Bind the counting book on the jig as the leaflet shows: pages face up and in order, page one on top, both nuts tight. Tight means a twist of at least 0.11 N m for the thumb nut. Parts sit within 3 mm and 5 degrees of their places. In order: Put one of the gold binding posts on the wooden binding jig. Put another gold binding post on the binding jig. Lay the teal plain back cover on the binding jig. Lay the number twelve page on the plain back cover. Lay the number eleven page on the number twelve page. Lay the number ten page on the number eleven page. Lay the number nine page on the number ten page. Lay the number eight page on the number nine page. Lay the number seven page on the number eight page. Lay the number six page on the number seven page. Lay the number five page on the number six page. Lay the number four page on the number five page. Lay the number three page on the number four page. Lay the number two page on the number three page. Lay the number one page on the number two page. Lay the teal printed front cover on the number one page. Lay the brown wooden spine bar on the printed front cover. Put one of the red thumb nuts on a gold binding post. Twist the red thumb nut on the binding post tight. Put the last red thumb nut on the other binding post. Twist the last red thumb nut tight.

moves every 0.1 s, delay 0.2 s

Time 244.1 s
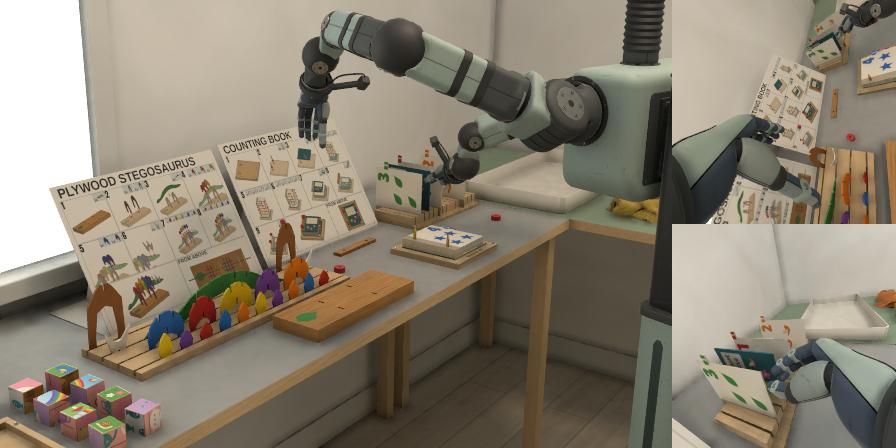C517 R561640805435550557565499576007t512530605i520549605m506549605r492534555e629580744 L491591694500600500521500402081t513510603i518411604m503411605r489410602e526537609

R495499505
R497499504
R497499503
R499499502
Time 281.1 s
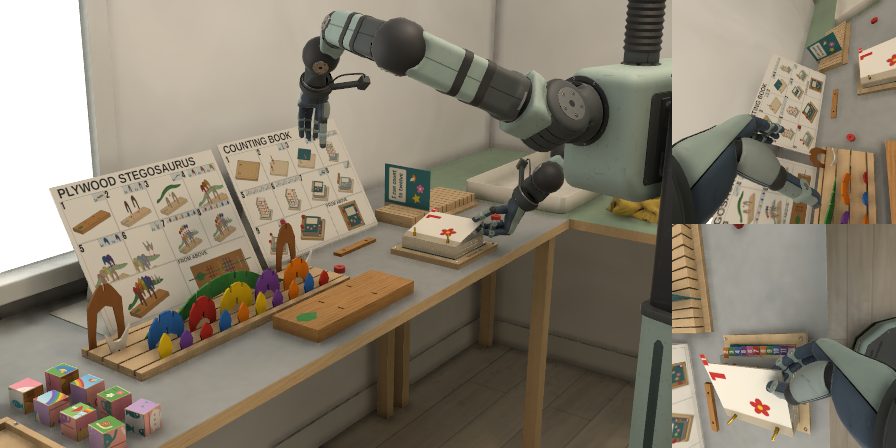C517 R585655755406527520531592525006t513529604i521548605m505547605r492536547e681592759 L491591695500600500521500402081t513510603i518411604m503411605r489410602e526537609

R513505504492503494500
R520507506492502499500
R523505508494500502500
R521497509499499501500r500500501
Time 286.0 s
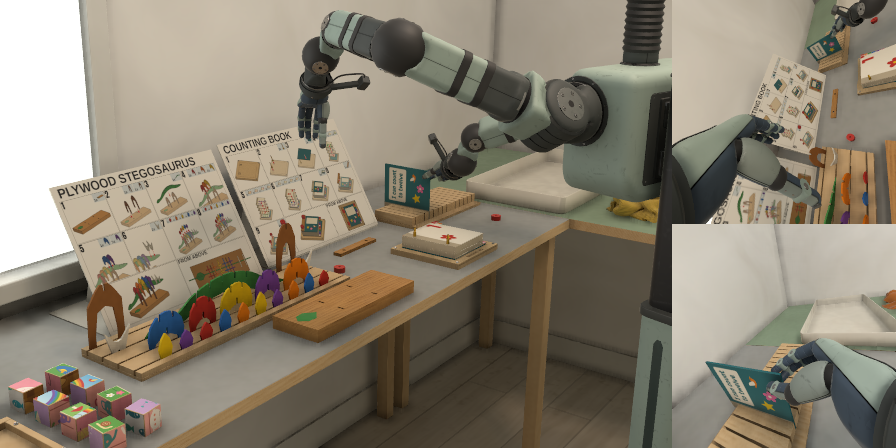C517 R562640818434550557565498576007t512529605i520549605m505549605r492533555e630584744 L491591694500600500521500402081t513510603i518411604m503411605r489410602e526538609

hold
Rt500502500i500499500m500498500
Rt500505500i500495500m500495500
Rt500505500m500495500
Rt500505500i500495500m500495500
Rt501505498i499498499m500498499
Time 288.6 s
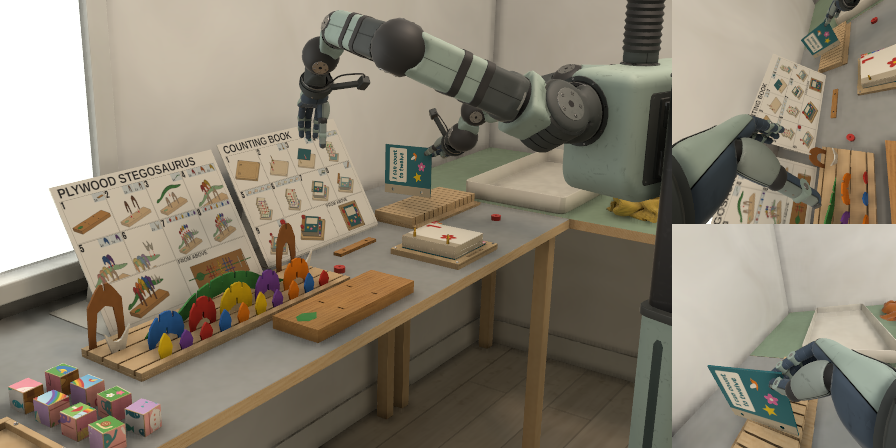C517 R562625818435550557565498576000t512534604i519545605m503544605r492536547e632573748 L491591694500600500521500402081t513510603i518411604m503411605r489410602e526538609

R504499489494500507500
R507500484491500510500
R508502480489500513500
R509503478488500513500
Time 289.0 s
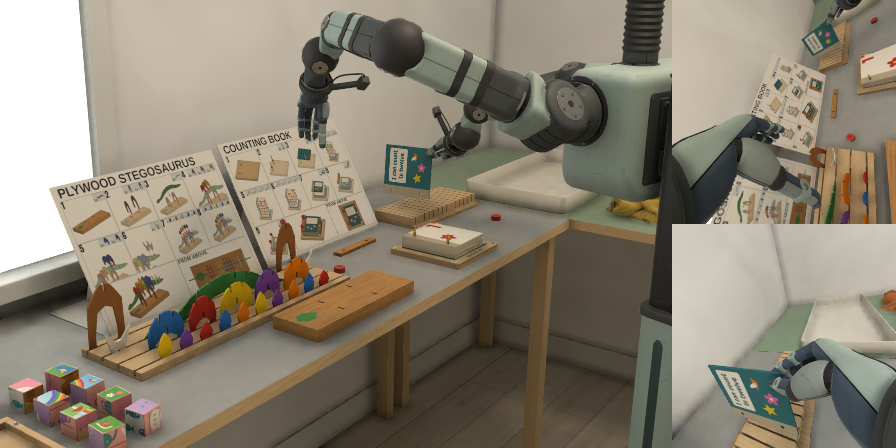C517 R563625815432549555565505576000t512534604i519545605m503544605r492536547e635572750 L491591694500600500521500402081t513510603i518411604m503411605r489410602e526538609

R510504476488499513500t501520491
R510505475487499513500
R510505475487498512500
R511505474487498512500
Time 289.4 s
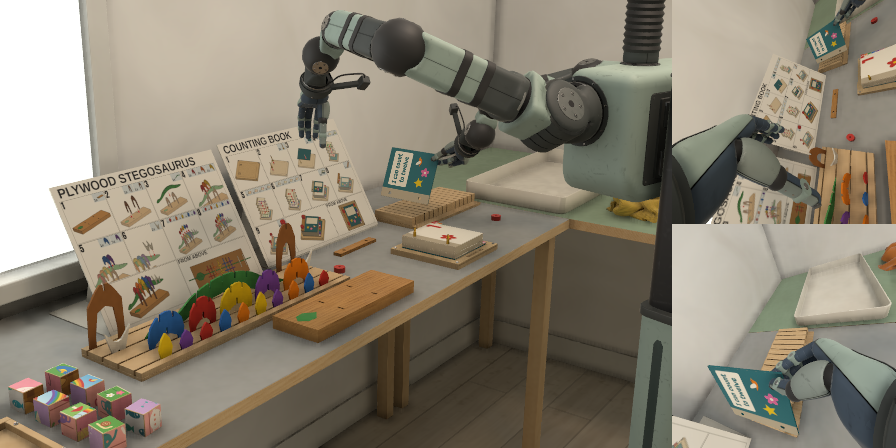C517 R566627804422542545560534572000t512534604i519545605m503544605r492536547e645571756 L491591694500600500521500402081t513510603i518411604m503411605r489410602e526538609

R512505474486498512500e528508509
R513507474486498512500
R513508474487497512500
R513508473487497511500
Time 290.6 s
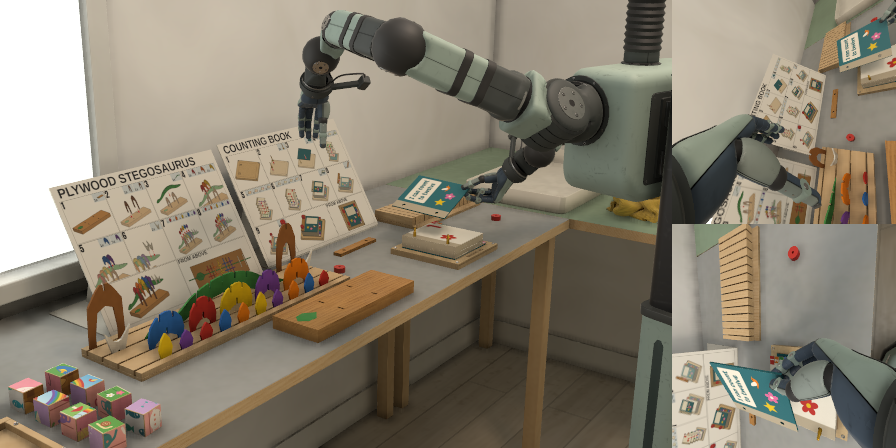C517 R580639768402513518518592536000t511534604i519544605m503544605r492536547e682582761 L491591695500600500521500402081t513510603i518411604m503411605r489410602e526537609

R513514478487499511500e519517492
R510511483490499509500t500519491m501490494e514514493
R507508488493500507500
R504504493496500504500
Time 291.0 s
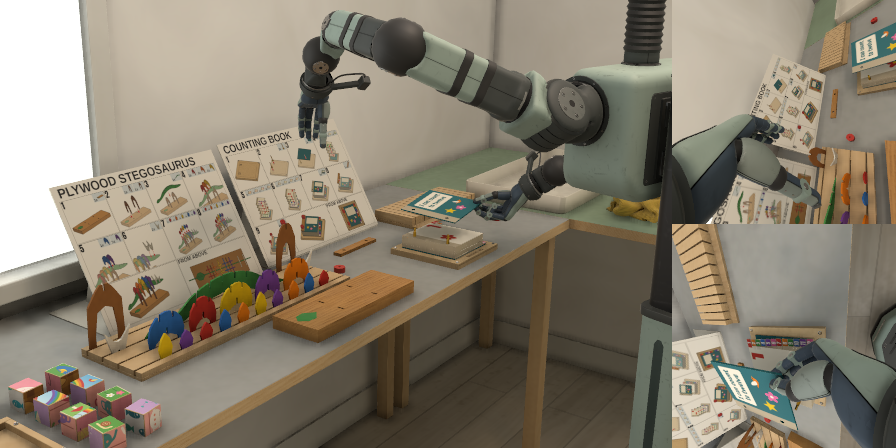C517 R585645758401499514502598517000t511534604i519544605m503544605r492536547e692589758 L491591694500600500521500402081t513510603i518411604m503411605r489410602e526538609

hold
hold
hold
R500502499502501499500
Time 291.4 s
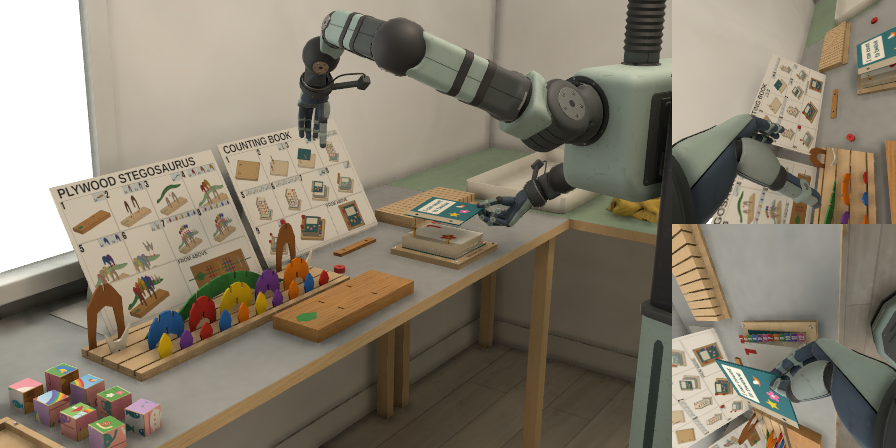C517 R586647756401495514497599513000t511533604i519544605m502543604r492536547e695592757 L491591695500600500521500402081t513510603i518411604m503411605r489410602e526537609

R499505499504503498500
R499511499
R500515499
R501513500
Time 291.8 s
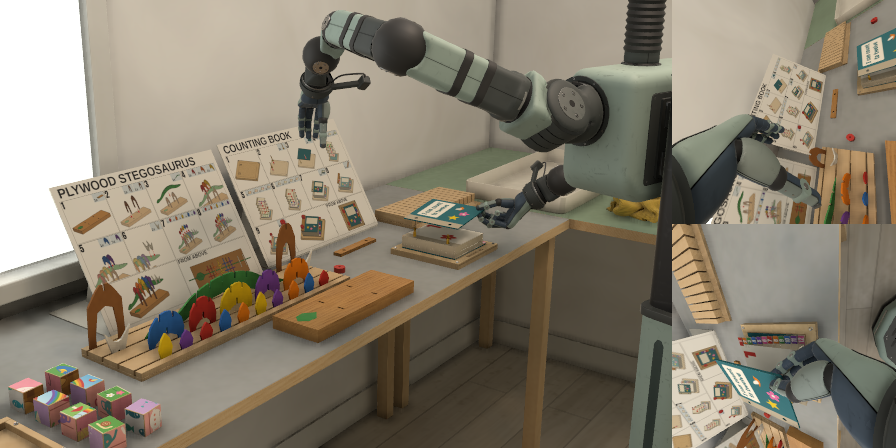C517 R586648756401496516499599515000t511533604i519544605m502543604r492536547e693593757 L491591695500600500521500402081t513510603i518411604m503411605r489410602e526537609

R501508499
R501505500
R501505500
R501507499501500499500
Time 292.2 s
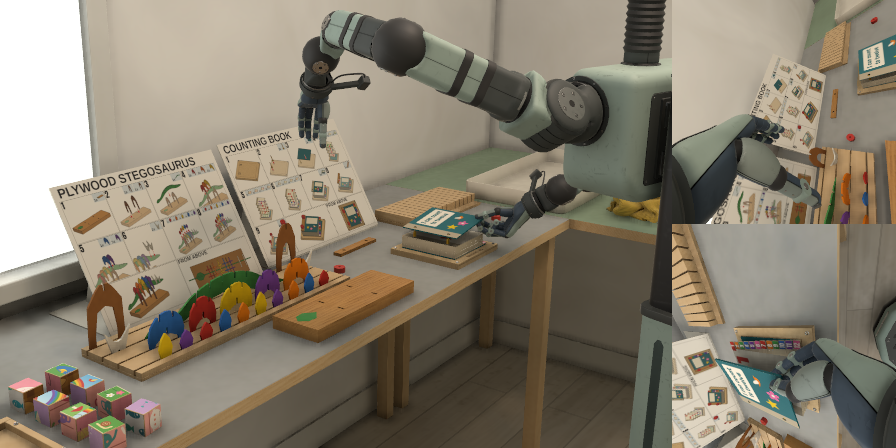C517 R586654756401497517499599516000t511533604i519544605m502543604r492536547e692596756 L491591695500600500521500402081t513510603i518411604m503411605r489410602e526538609

R501507499502500499500
R501504499
hold
hold
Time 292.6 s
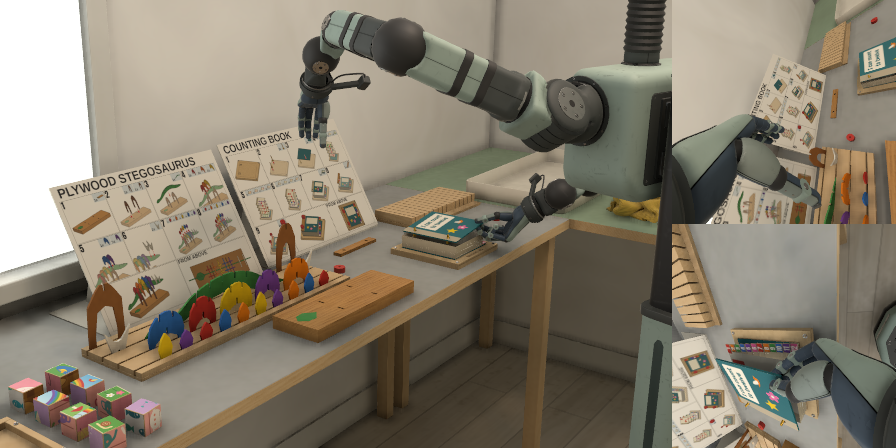C517 R585656756401497517500598518000t511533604i518544605m503542604r492536547e691598755 L491591694500600500521500402081t513510603i518411604m503411605r489410602e526537609

hold
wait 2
R500498500504500497500t500513495i499494497m502495497
R500496500507500494500t500502500i500499500m500499500
R499494499509499493500t500499500i500501500m499500500
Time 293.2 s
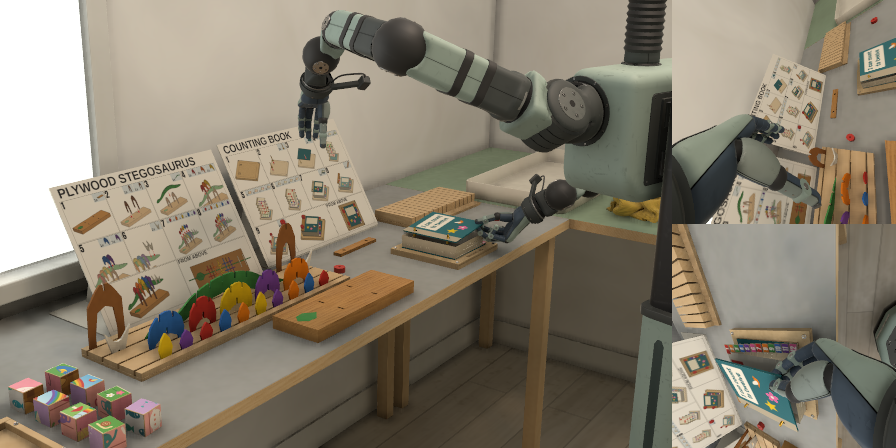C517 R586656756401497517500598518000t511533604i518543605m503542604r492536547e690598755 L491591694500600500521500402081t513510603i518411604m503411605r489410602e526537610

R499494499508499492500m499500500
R500496498503502489500t500500499i500501499m500501499
R500497498499504486500t500500499i500501500
R500498498497505485500t500498500i500502500m499502500
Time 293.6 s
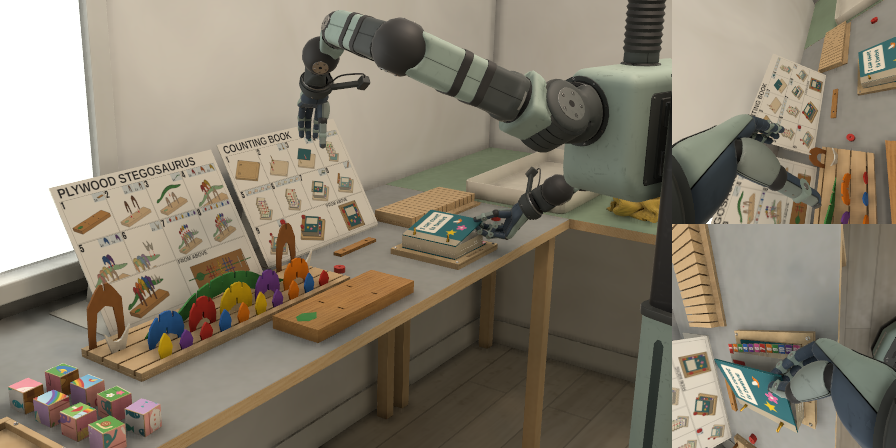C517 R585655756401506516510595529001t511530605i519545605m502544605r492536547e688596757 L491591695500600500521500402081t513510603i518411604m503411605r489410602e526537610

R500499499496505484500m499502500
R501500500496505484500t500499500m499501500
R502500500495505485500e468495500
R507502502494504490500
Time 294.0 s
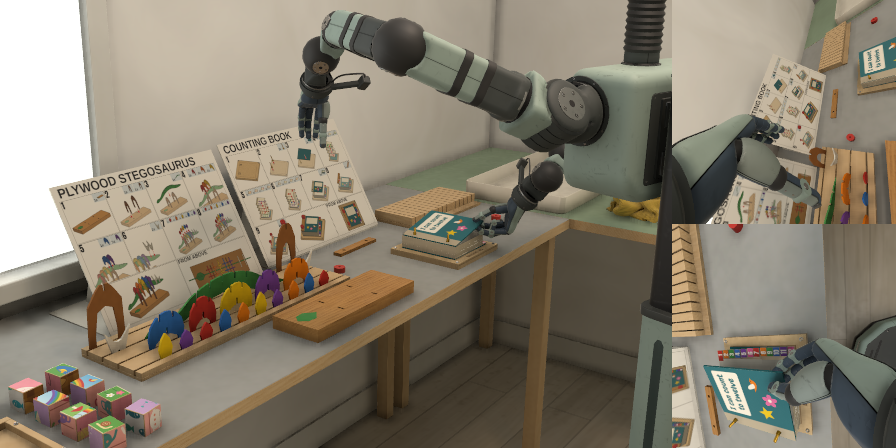C517 R585655755407528522533591524005t511529604i519547605m502546604r492536547e678591759 L491591694500600500521500402081t513510603i518411604m503411605r489410602e526538609

R513506505493503497500
R519508507493501502500
R524505507494500504500
R526491507496500503500m501500500
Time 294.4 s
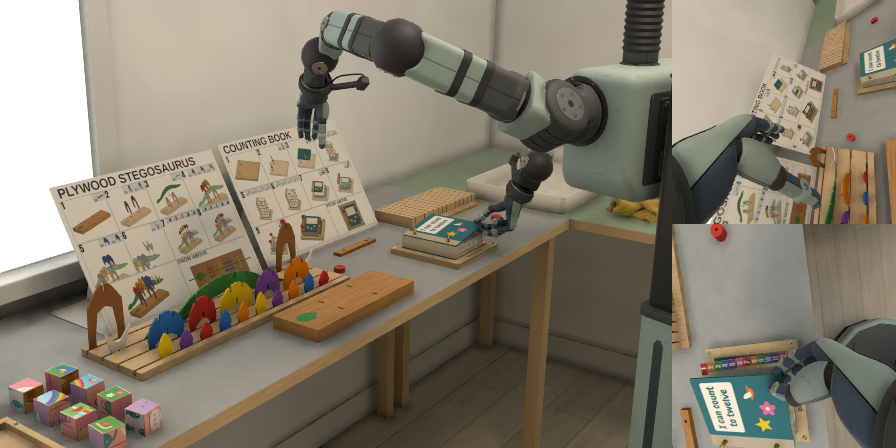C517 R587656756413543525547587515005t511529604i519547605m501546604r492536547e673590760 L491591694500600500521500402081t513510603i518411604m503411605r489410602e526537609

R523475506i500501500m501501500r500499503
R514463504t501500500i501501500m502502500r500498505e515481503
R505459501m502502501r500498505e504480504
R501465500m502502501r500499505e498482504
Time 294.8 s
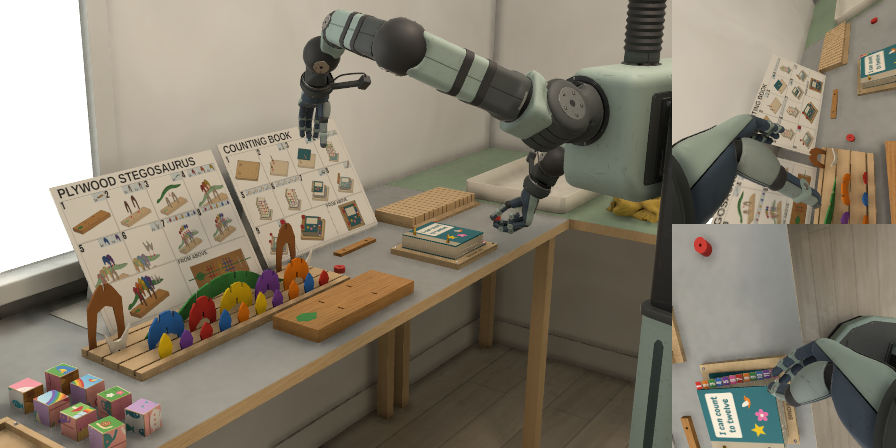C517 R598653759411540522543590508005t511529604i519547605m502546604r492535548e686586760 L491591695500600500521500402081t513510603i518411604m503411605r489410602e526537609

R501475500i501501501r500500504
R501487500t501500500m501501500
R501495499
hold
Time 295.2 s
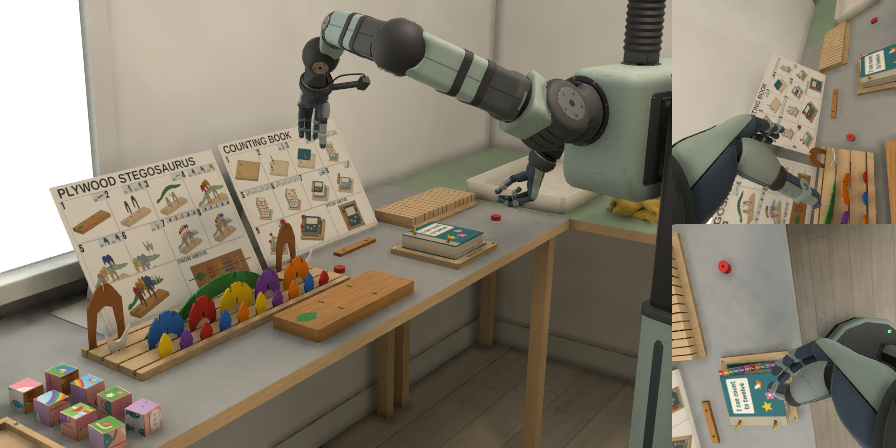C517 R599638760411541522543590508007t512529604i520549605m504549605r492533554e687578761 L491591694500600500521500402081t513510603i518411604m503411605r489410602e526537609

hold
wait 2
B500501503
B501503513
B502506528
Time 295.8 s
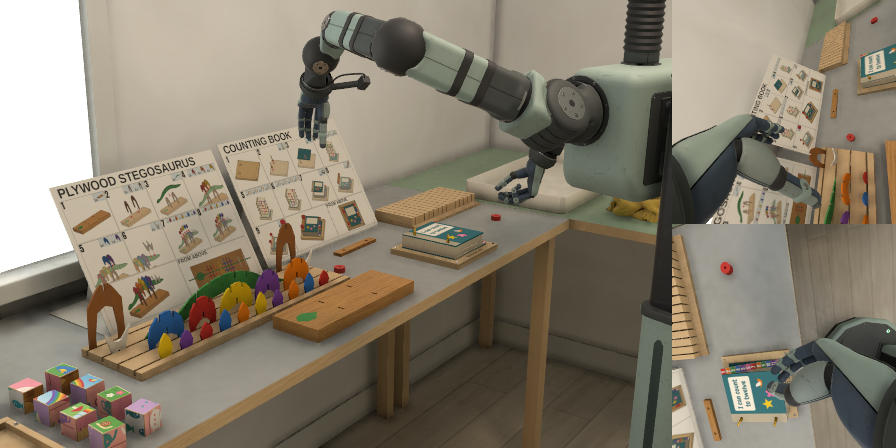C517 R599637760411541522543590508008t513529604i520549606m505549605r492534555e687578762 L491591694500600500521500402081t513510603i518411604m503411605r489410602e526537609

B502510542
B502513553
B503516563
B503517569
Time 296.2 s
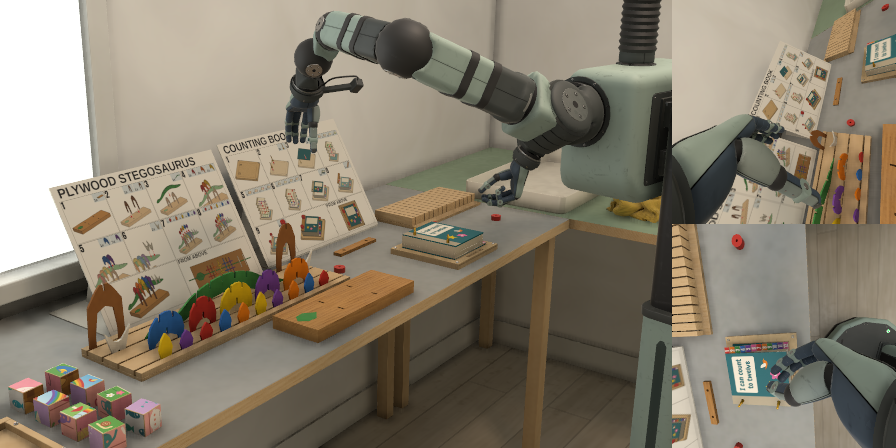C517 R585637754410541513542590512008t513529604i520549606m505549605r492534555e676578763 L484591679500600500530500405081t513510603i518411604m503411605r489410602e526537600

B503518572
B503517571
B503517569
B502515562
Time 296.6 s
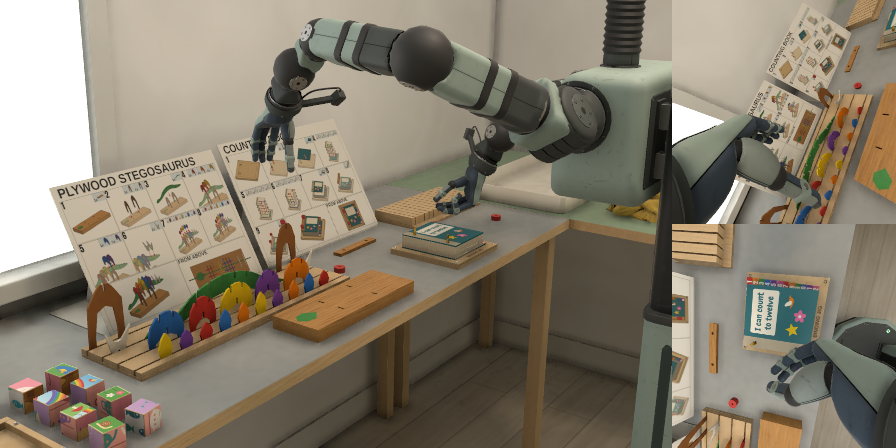C517 R556637734409541494539590520008t513529604i520549606m505549605r492534555e644578764 L473591640500600500550500413081t513510603i518411604m503411605r489410602e531537573

B502513553
B502510543
B502507530
B501504515
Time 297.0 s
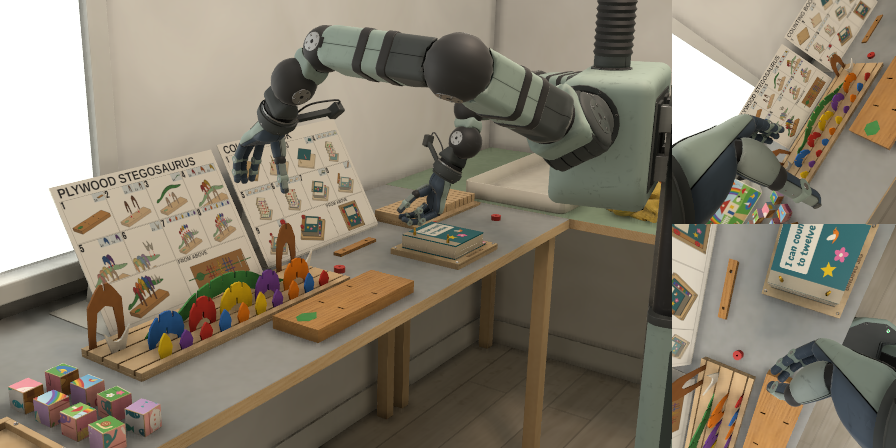C517 R535637713411541478535590527008t513529604i520549606m505549605r492534555e615578758 L471591605500600500564500423081t513510603i518411604m503411605r489410602e541538549

hold
hold
hold
hold
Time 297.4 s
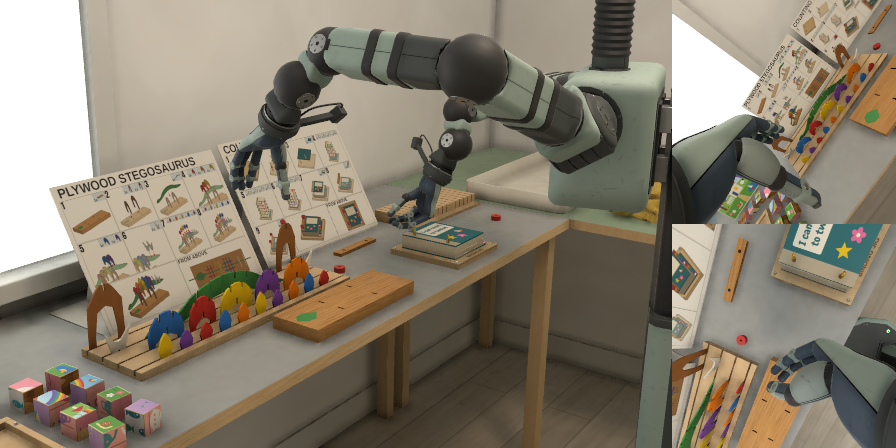C517 R531637709412541474533590529008t513529604i520549606m505549605r492534555e607578755 L471591598500600500567500426081t513510603i518411604m503411605r489410602e545537542

hold
hold
hold
hold
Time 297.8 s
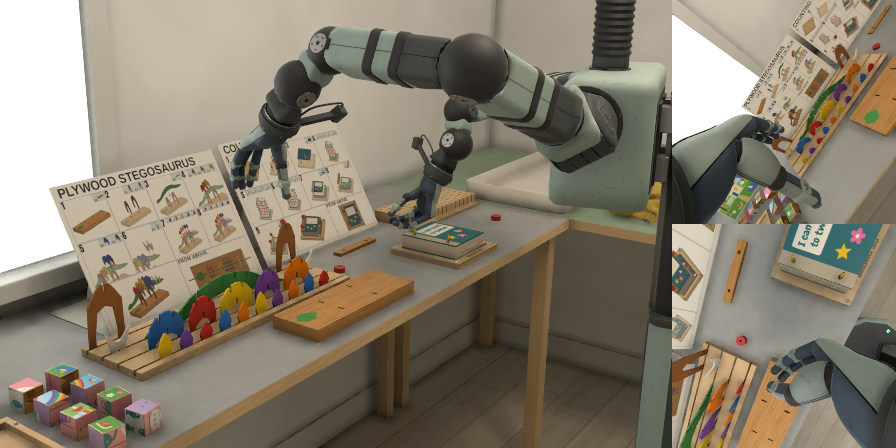C517 R531637709412541474533590528008t513529604i520549606m505549605r492534555e607578755 L472591598500600500567500426081t513510603i518411604m503411605r489410602e544537542

R501485500t500498500i500502499m500503500
R501470500t500494500i500506499m500506500
R501457500t500491500i500509500m500509500
R501448500t500489500i500511500m500510500e497462499 Le498500502
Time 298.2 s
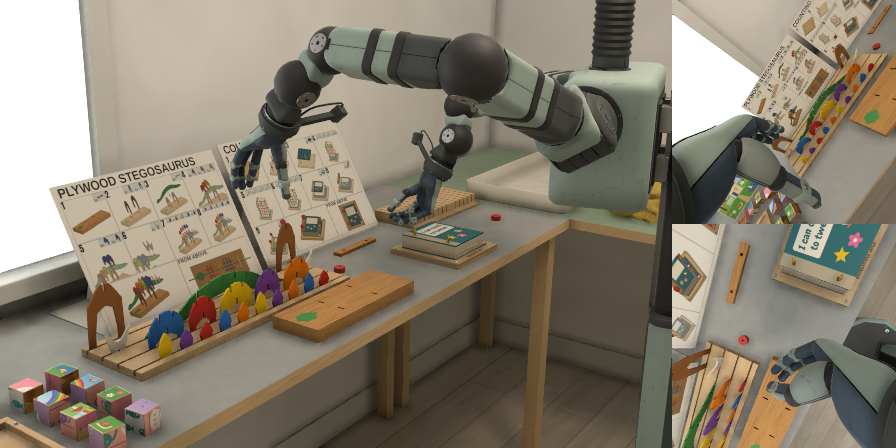C517 R531633709412541474533590528010t513528604i520550605m505551605r492534555e606576755 L472591598500600500567500426081t513510603i518411604m503411605r489410602e544537542

R501446500e499453497
R501447500t500496500e503451495
R502456500e506458494
R502469500e505471494
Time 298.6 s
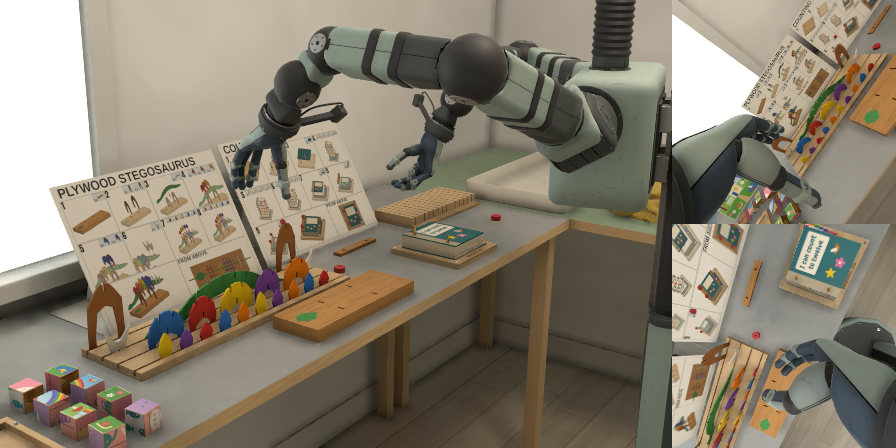C517 R531611709412540474533590528032t512517604i520561605m505561605r492534555e606560755 L472591598500600500567500426081t513510603i518411604m503411605r489410602e544538542

R501483500e503485497
hold
hold
hold
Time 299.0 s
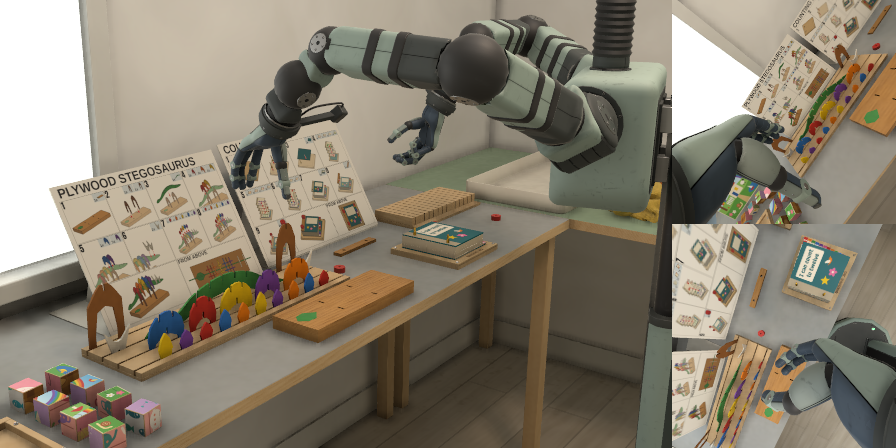C517 R531600708412540475533590528033t512517604i520562605m505562605r492534555e608547753 L472591598500600500567500426081t513510603i518411604m503411605r489410602e544538542

hold
R501501500501499500500
R499505498502497499500
R497511496502494497500e493500497
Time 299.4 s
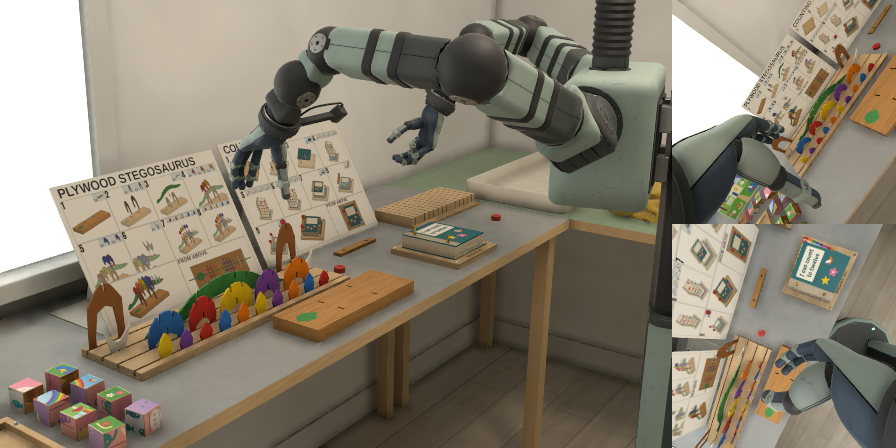C517 R531600709412540474533590528033t512517604i520562605m505562605r492534555e608547753 L471591598500600500567500426081t513510603i518411604m503411605r489410602e544538542

R495518494503491496500e491499496
R493523494504488496500e488499494
R493529495505486496500e486500493
R493535496507483495500e483500491
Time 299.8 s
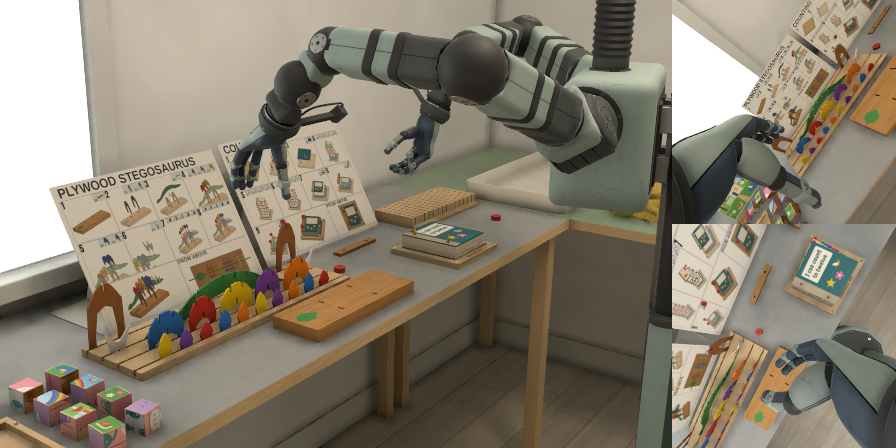C517 R529606706417546467534587535033t512517604i520562605m505562605r492534555e605547752 L472591598500600500567500426081t513510603i518411604m503411605r489410602e544538542

R492539499508481495500e481499489
R492542504510480496500e480500488
R493544510512478497500e479502487
R494544517514476498500e480501486
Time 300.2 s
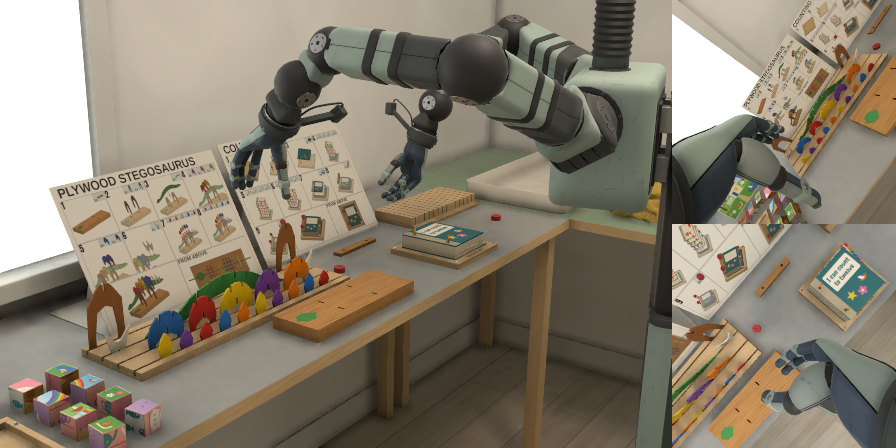C517 R526620705430554454530581550033t512517604i520562605m505562605r492534555e598546748 L472591598500600500567500426081t513510603i518411604m503411605r489410602e544538542

R495543525516475498500e479499483
R496539533518474499500e480501483
R496534539519472499500e482501484
R496528545521471499500e482500482
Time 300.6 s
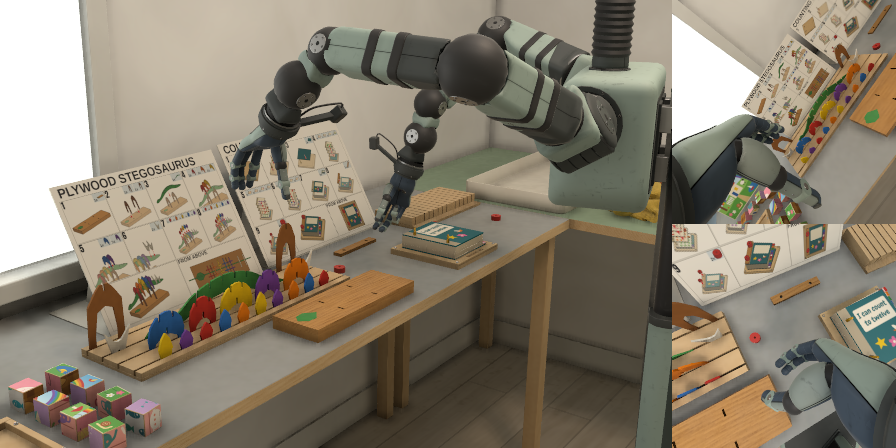C517 R523642714454570445508564576033t512517604i520562605m505562605r492534555e589546742 L471591598500600500567500426081t513510603i518411604m503411605r489410602e544538542

R495519548522471499500e483501482
R494512549523470499500e485501483
R494504548523471499500e486501484
R493497545522473499500e488501485
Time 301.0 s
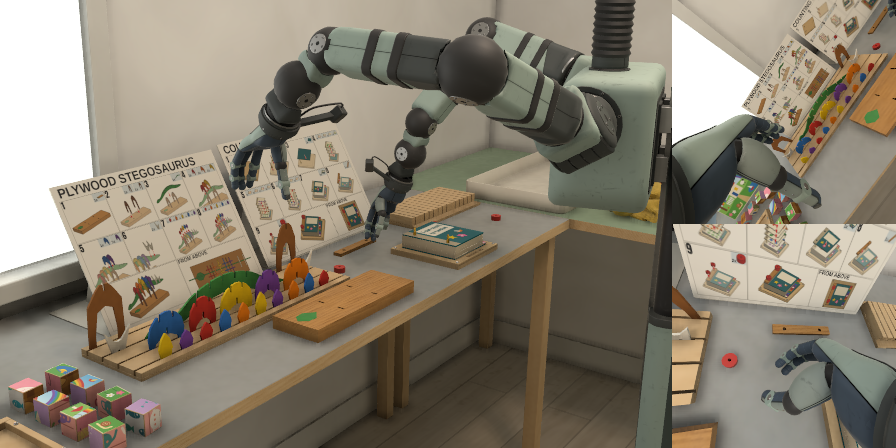C517 R521654734478587456471537588033t512517604i520562605m505562605r492534555e582546734 L471591598500600500567500426081t513510603i518411604m503411605r489410602e544538542

R491492540521475499500e489501485
R491489533519477498500e491501487
R492488528516480498500e493501489
R494488522513484498500e494502492
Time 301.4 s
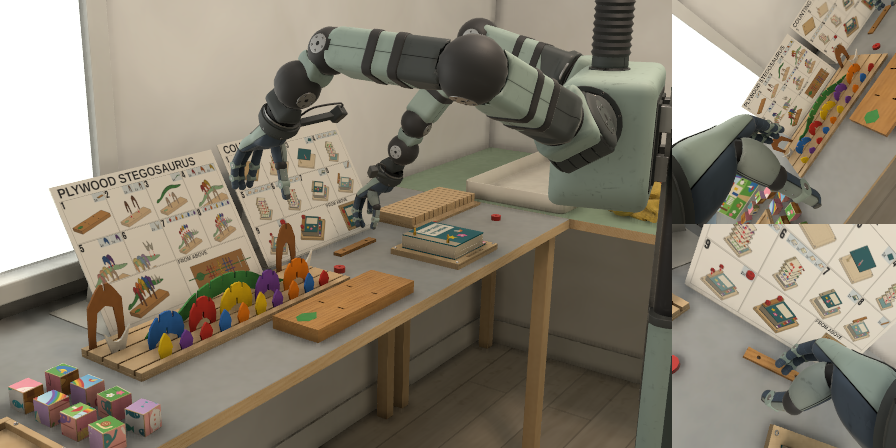C517 R518652754494598481437511577033t512517604i520562605m505562605r492534555e577546728 L472591598500600500567500426081t513510603i518411604m503411605r489410602e544538542

R495490515510489498500e495502493
R497493509506493499500e497502496
R500497504
hold
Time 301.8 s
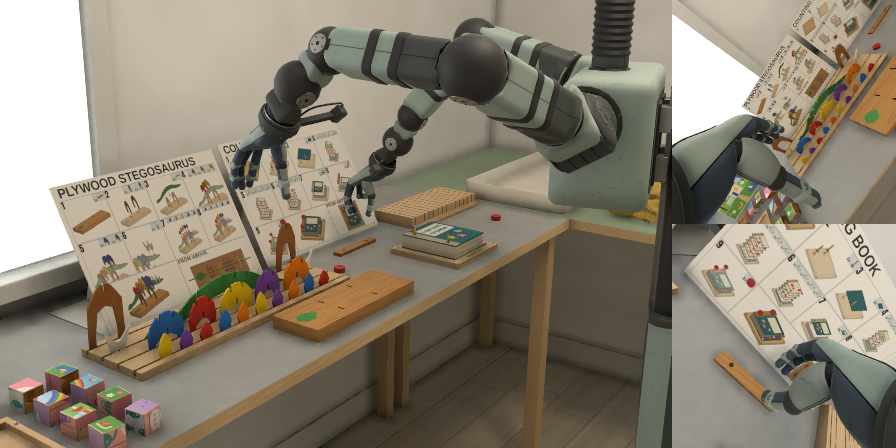C517 R515647763500600499422501563033t512517604i520562605m505562605r492534555e574546724 L472591598500600500567500426081t513510603i518411604m503411605r489410602e544538542

hold
hold
R501513500
R501526500501500501500
R502530500
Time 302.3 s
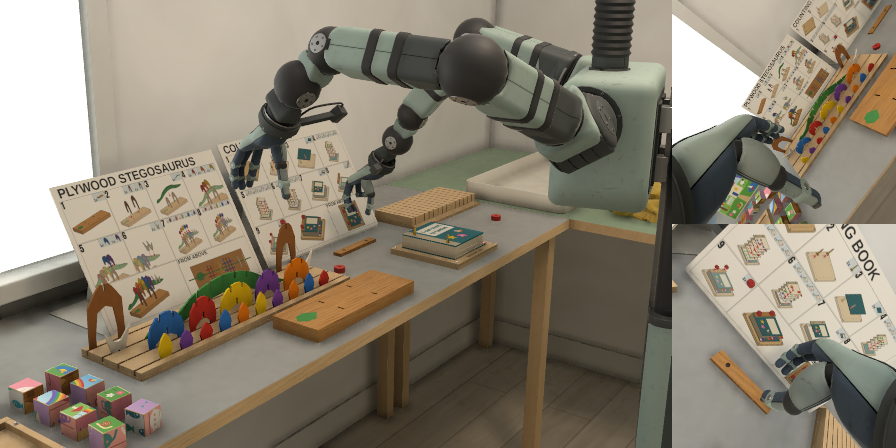C517 R515647763500600500421501562033t512517604i520562605m505562605r492534555e574546724 L472591598500600500567500426081t513510603i518411604m503411605r489410602e545538542

R501525500
R502515500
hold
hold
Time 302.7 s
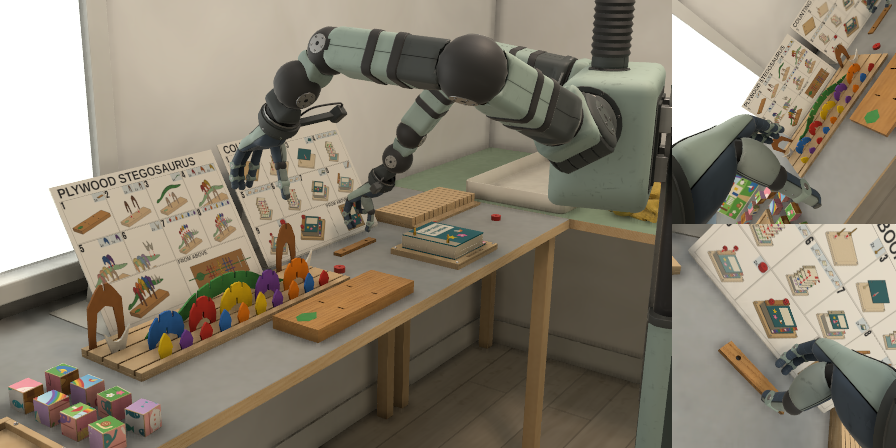C517 R514659763500600500421500562033t512517604i520562605m505562605r492534555e572555725 L471591598500600500567500426081t513510603i518411604m503411605r489410602e544538542

hold
R501499500
R498504501
R494513501
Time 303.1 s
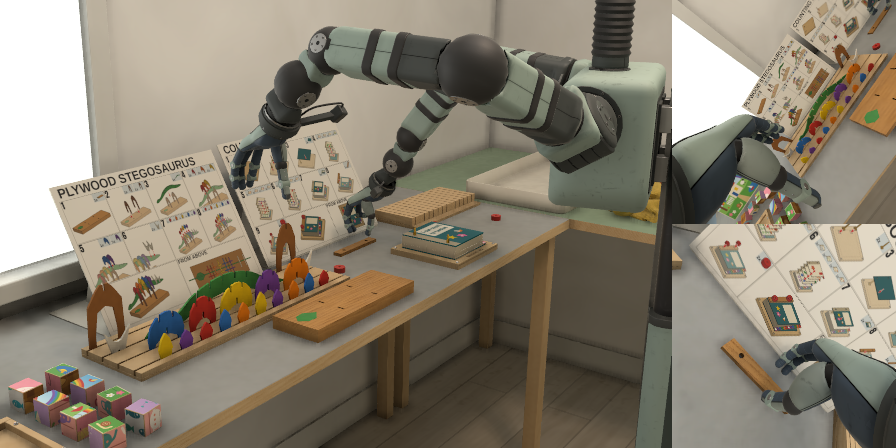C517 R515660763500600501421499562033t512517604i520562605m505562605r492534555e572557725 L472591598500600500567500426081t513510603i518411604m503411605r489410602e545538542

R494519501499499499500
R496520501
R499515501
hold
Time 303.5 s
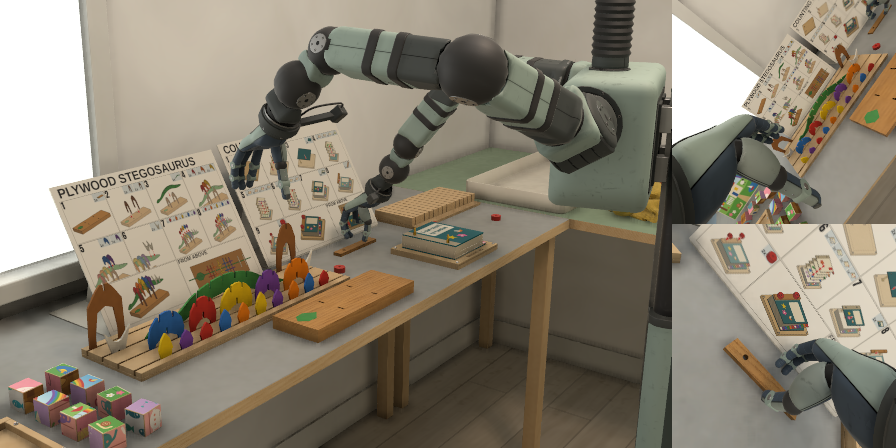C517 R512665764500600500421500561033t512517604i520562605m505562605r492534555e571563725 L471591598500600500567500426081t513510603i518411604m503411605r489410602e544538542

R502500500
hold
hold
R501501500t500503500i500498500m500497500
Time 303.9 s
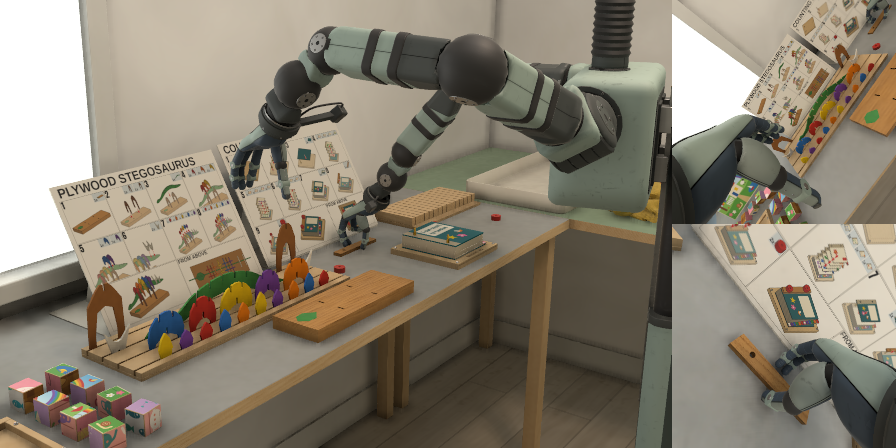C517 R512669764501600500421501561033t512517604i520562605m505562605r492534555e571567725 L472591598500600500567500426081t513510603i518411604m503411605r489410602e545538542

Rt500505500i500496500m500496500
Rm500496500
R502501500t500504500i500496500m500496500
Rt500503500i500496500m500496500
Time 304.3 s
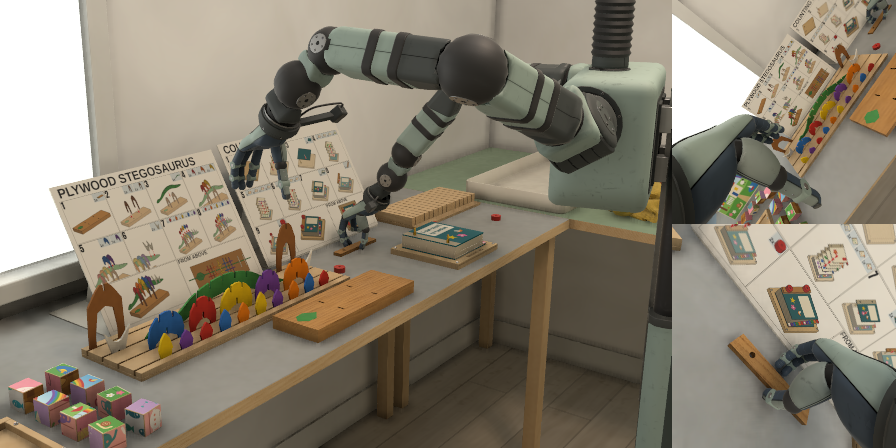C517 R512669764500600500421500561027t512520604i520560605m505559605r492534555e571567725 L472591598500600500567500426081t513510603i518411604m503411605r489410602e544538542

Rt500503500m500496500
Rt500504500i499496500m500496500
Rt500499500i499496500m500501500
Ri500496500
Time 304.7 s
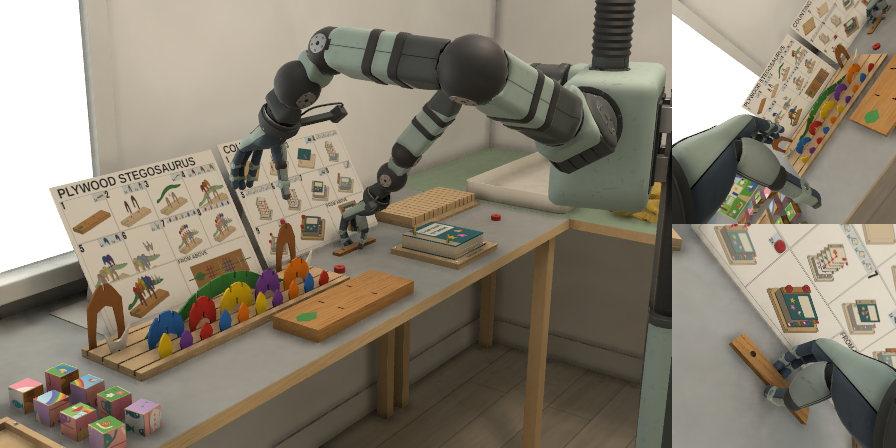C517 R511669764500600500421500561021t513523604i520557605m505555605r492534555e571567725 L472591598500600500567500426081t513510603i518411604m503411605r489410602e544538542

Rt500503500i500499500m500499500
Rt501509498i500498499m500495499r500500499
Rt501514496i499496498m500493498r500500497
R502499500t501513496i499495498
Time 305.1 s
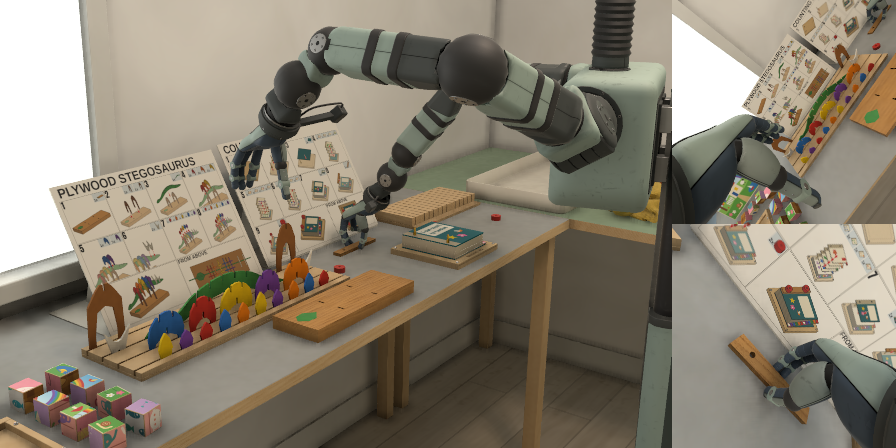C517 R511669764500600500421500561020t512522605i520555605m505555605r492534555e571567725 L472591598500600500567500426081t513510603i518411604m503411605r489410602e544538542

R503489499500498500500i499494499r500500498
R505477498500496500500r500500498
R510475496500490500500m500493498r500500498
R516481494500484500500r500500498
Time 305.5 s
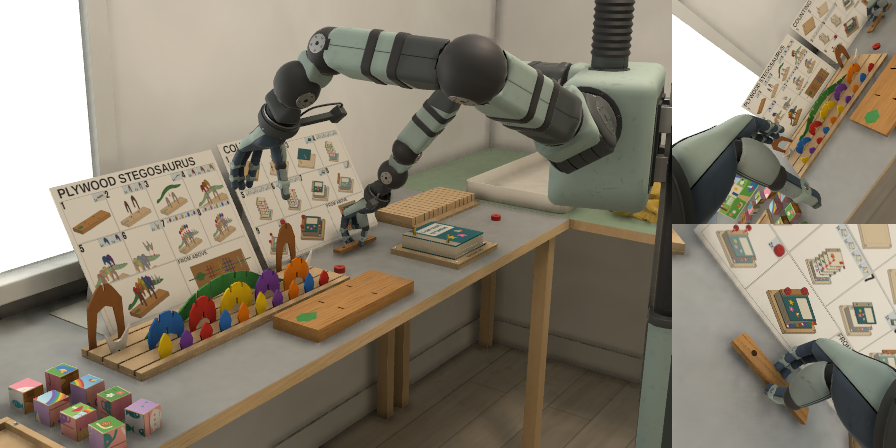C517 R512667764501600500420500560018t513525604i520555605m505555605r492534552e571565725 L471591598500600500567500426081t513510603i518411604m503411605r489410602e544538542

R519485493500482500500
R520486493499481500500r500500498
R519487492499481500500
R519488492500481500500
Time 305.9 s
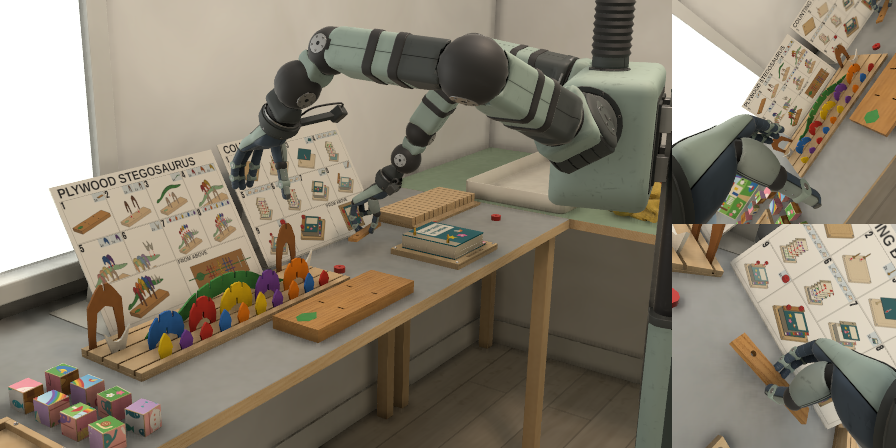C517 R519658761501600501408501539018t513525604i520555605m506554605r492534550e574554727 L472591598500600500567500426081t513510603i518411604m503411605r489410602e545538542

R520488492500481500500r500501499
R521488491500481500500
R521489491499481500500
R520490492499481500500r499501499
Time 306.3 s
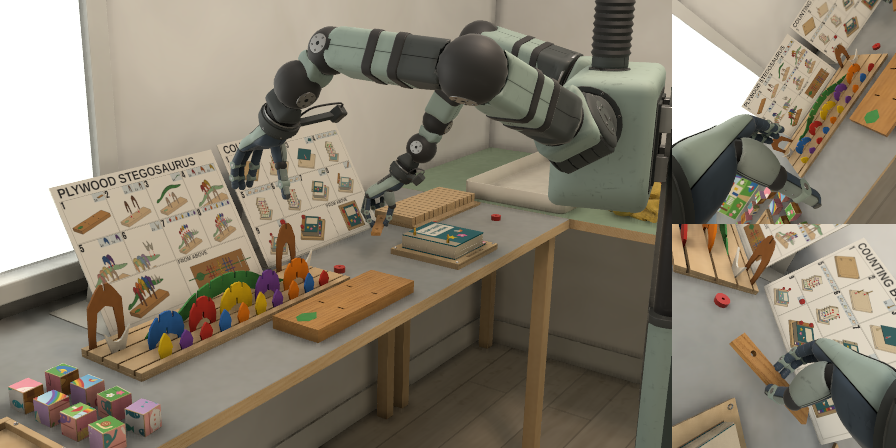C517 R527653757501600501401501511018t513525604i520555605m506554605r492534548e578548730 L472591598500600500567500426081t513510603i518411604m503411605r489410602e544538542

R520492492500481500500
R520492492500481500500
R520493492500481500500
R521495491500481500500
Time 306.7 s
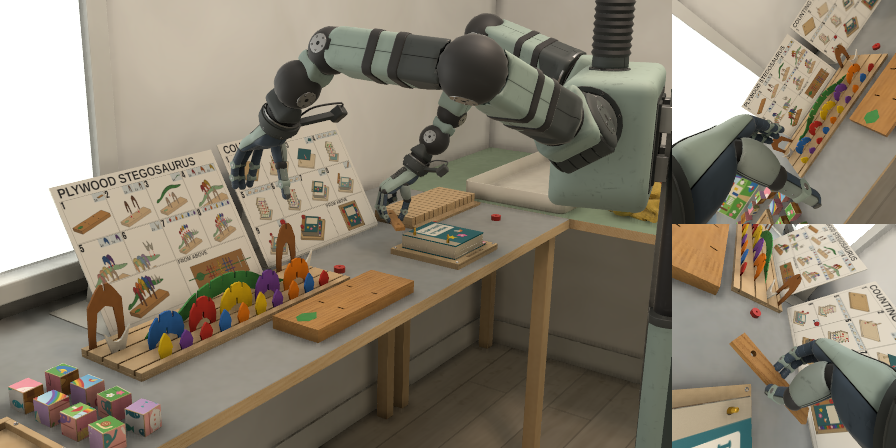C517 R535649753501600501402501482018t513525604i520555605m506554605r491536547e581544732 L472591598500600500567500426081t513510603i518411604m503411605r489410602e544538542

R520496491499481500500
R519497492499481500500
R519499493500481500500
R519501492500481500500
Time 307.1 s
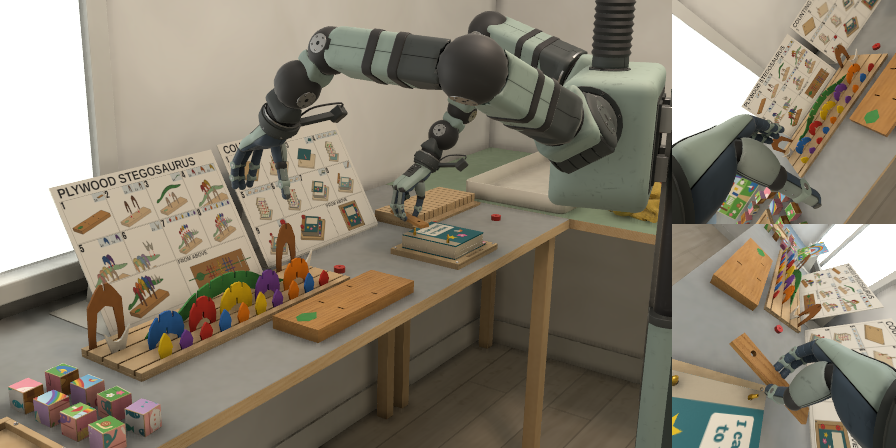C517 R543647749501600501410501457018t513525604i520555605m506554605r491536547e583543734 L472591598500600500567500426081t513510603i518411604m503411605r489410602e544538542

R518503493500481500500
R517504493499482501500
R514503494499485501500
R510503496500489500500
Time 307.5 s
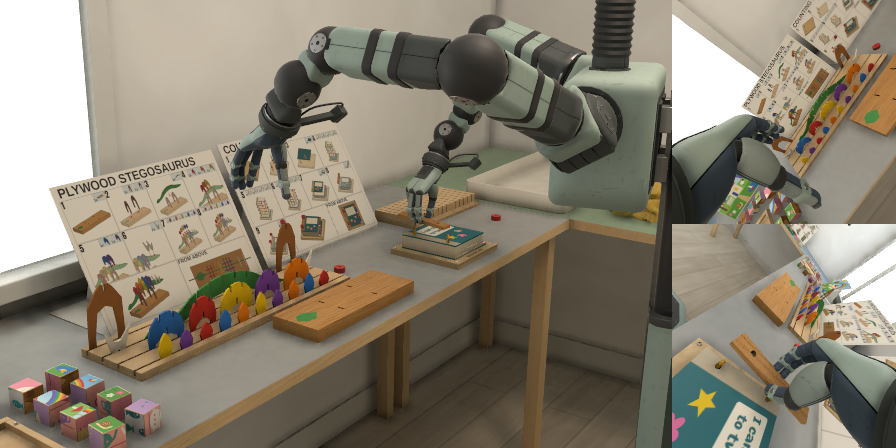C517 R551648746500600502428501430018t513525604i520555605m506554605r491536547e583545735 L472591598500600500567500426081t513510603i518411604m503411605r489410602e544538542

R506501498
hold
R501499500500500500500
hold
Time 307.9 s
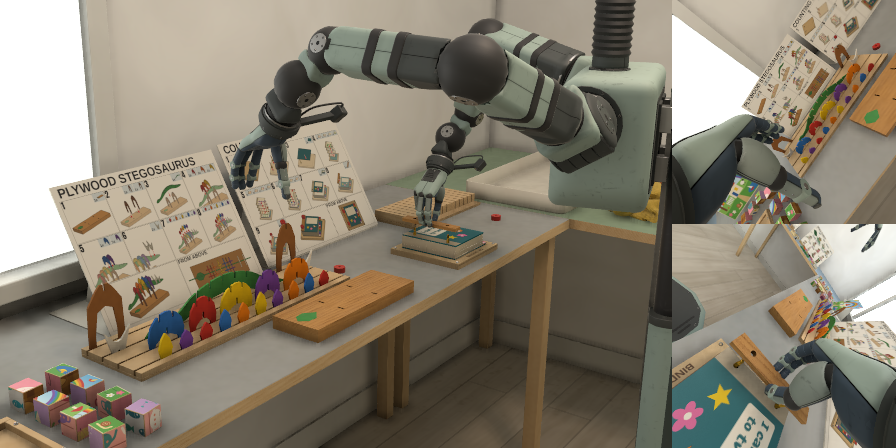C517 R555649744500600501438501421018t513525604i520555605m506554605r491536547e583547736 L472591598500600500567500426081t513510603i518411604m503411605r489410602e544538542

R501500500
R501502500499500501500
R502504501498499502500
R502504502498498502500
R502505501499499502500
